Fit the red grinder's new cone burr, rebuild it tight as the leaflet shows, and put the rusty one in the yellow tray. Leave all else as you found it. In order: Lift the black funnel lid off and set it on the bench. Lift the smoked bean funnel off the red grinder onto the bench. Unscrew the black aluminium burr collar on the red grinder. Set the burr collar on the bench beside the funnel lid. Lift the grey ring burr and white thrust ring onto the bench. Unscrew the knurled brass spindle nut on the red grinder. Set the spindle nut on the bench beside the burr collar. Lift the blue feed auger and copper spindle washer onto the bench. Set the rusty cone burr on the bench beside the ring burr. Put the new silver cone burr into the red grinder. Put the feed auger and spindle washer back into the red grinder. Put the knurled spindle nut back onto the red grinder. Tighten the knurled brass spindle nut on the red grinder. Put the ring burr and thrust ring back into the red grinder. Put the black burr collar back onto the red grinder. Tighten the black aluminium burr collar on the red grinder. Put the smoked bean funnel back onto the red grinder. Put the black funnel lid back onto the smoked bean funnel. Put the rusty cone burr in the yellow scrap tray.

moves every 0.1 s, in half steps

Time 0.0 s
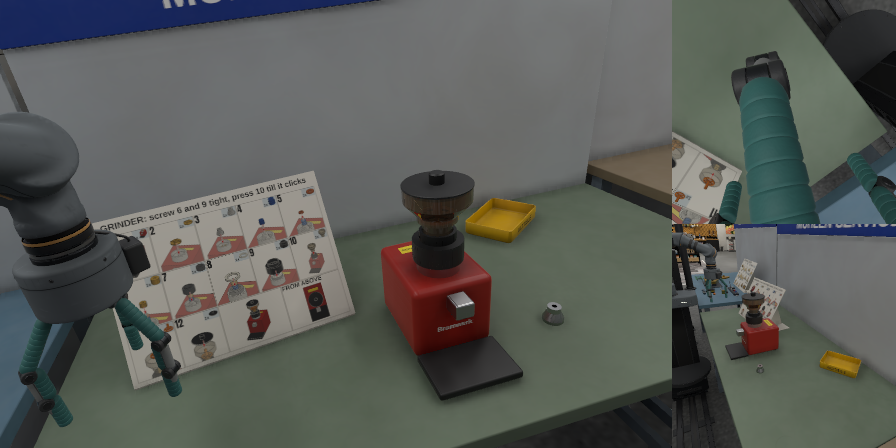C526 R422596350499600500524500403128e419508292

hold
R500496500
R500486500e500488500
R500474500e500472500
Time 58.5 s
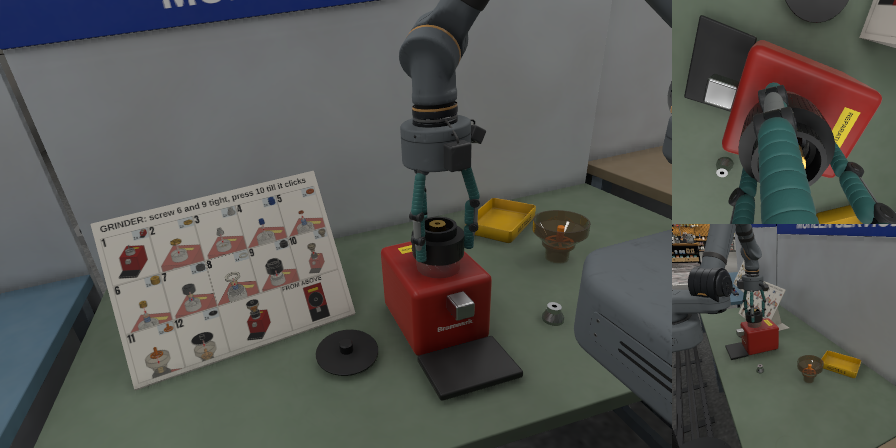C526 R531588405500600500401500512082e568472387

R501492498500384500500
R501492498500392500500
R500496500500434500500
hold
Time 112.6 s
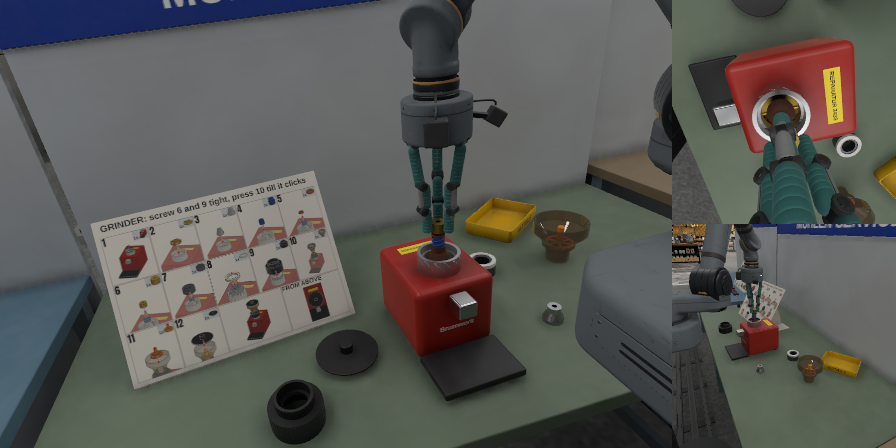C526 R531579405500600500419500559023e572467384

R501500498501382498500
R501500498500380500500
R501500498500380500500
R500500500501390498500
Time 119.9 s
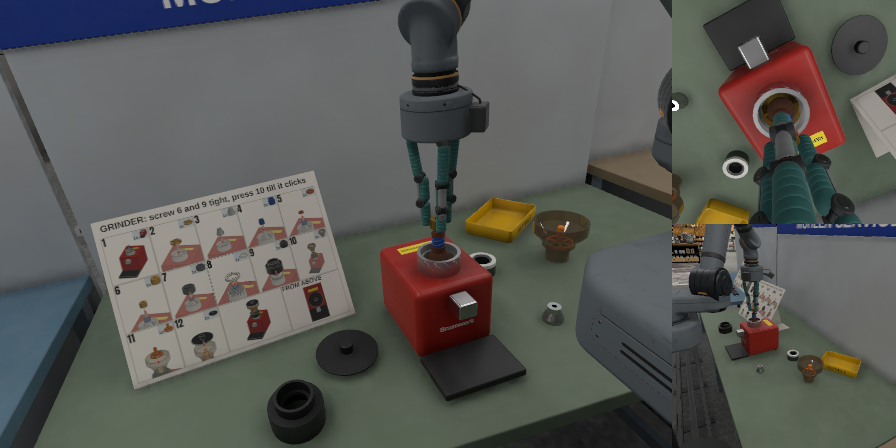C526 R531577405500600500416500446022e573467384

R500502500500500500500
hold
R500498500
R500484500
R499468498
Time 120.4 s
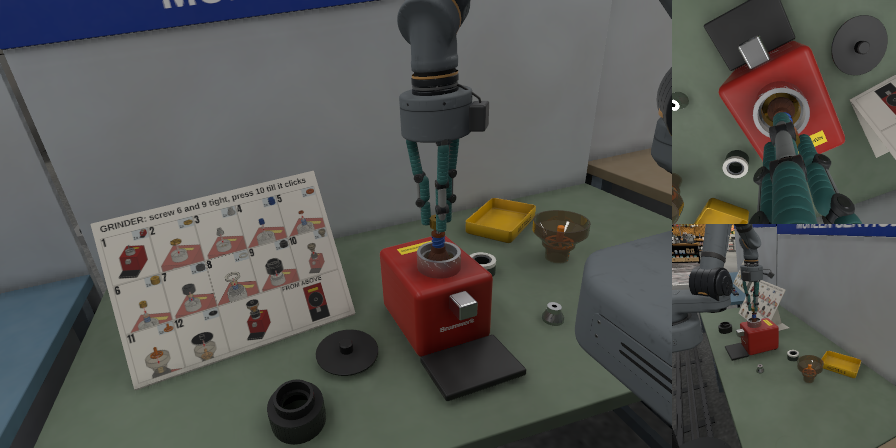C526 R531576405500600500416500446022e573467384

R491456487
R480452476500506500500
R464472460500534500500
R453498447500564500500
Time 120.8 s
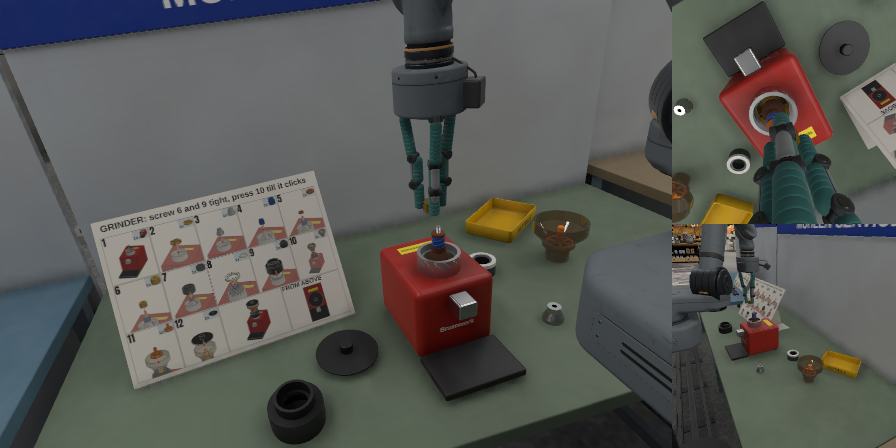C526 R528568401499600500413500450022e574465380

R448512441500588500500
R448518441500602500500e459510484
R450524442499608502500
R454528443499610502500
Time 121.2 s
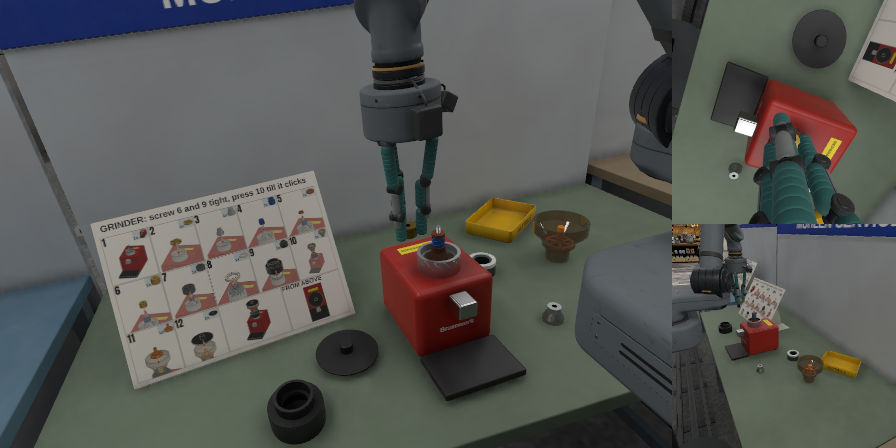C526 R516571387501600501403500526022e565466376

R455536447499610502500
R456544450499608502500
R461552455499610502500
R467556461499610502500
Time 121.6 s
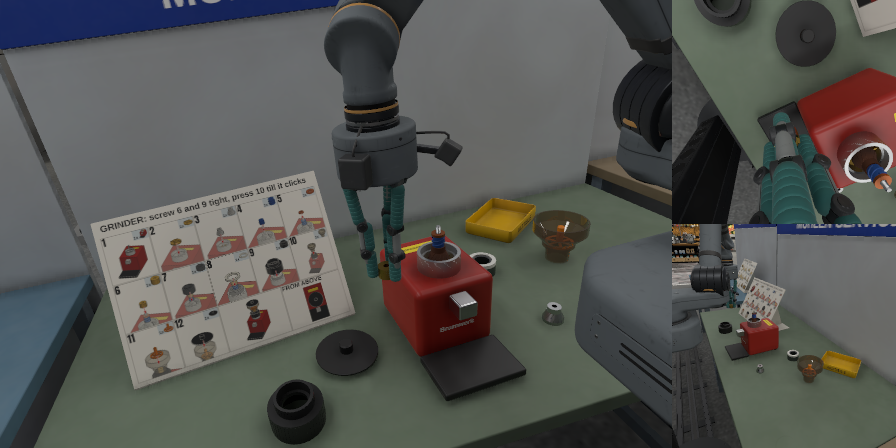C526 R508579377501600500445500584022e552470371

R473564469499610504500
R478570475501610502500
R483574480501610502500
R487574486501610502500
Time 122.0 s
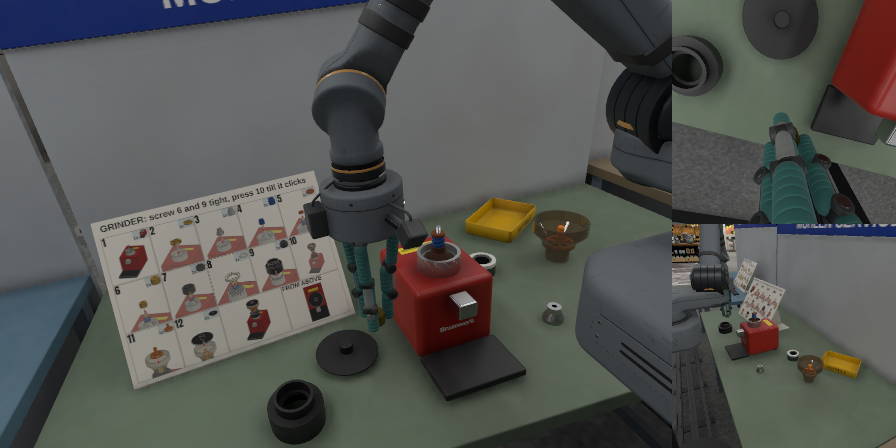C526 R502596370501600500534499594022e540478369

R494576492499610502500e466546501
R497578495499608504500
R501580498499596502500
R500580500499576502500
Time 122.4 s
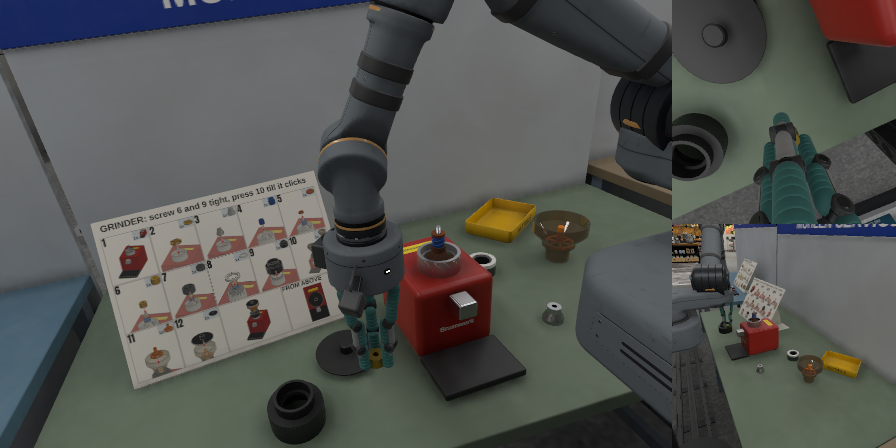C526 R501613368501600500591499543022e531489368

R499580502501544502500
R499576502501516502500
R502558501
R502536501
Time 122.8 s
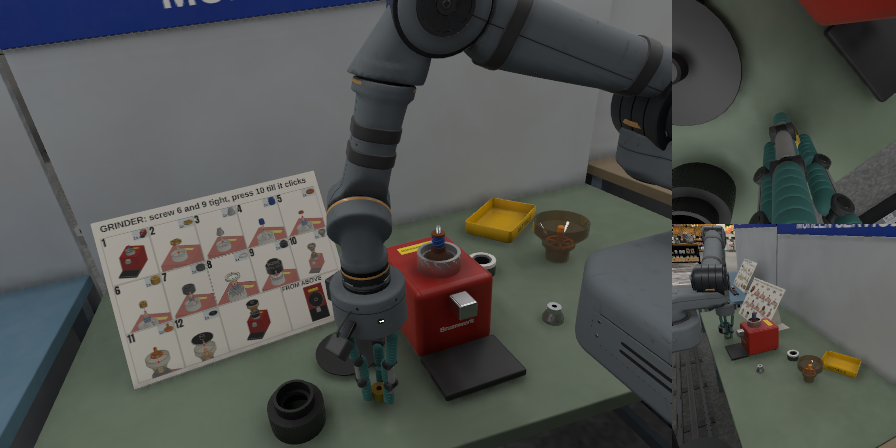C526 R501629368500600500597500524022e524501368

R500516500
hold
hold
R501502502500500500515
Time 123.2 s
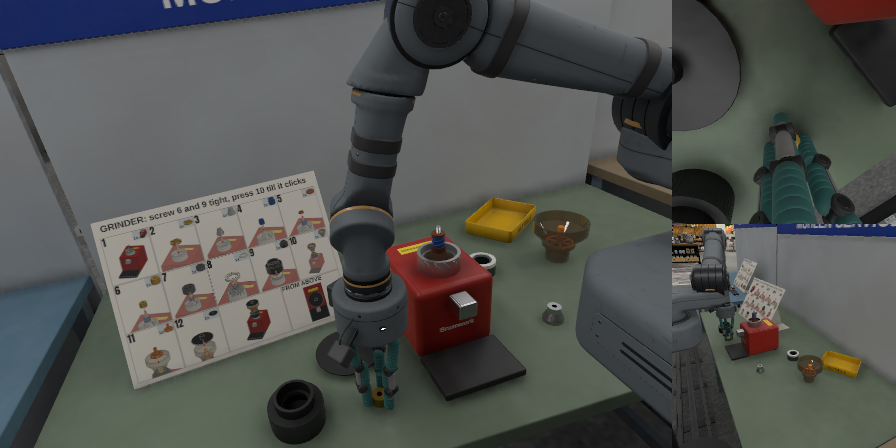C526 R501631368500600500597500524022e524503369

hold
R500502500
hold
R500494500
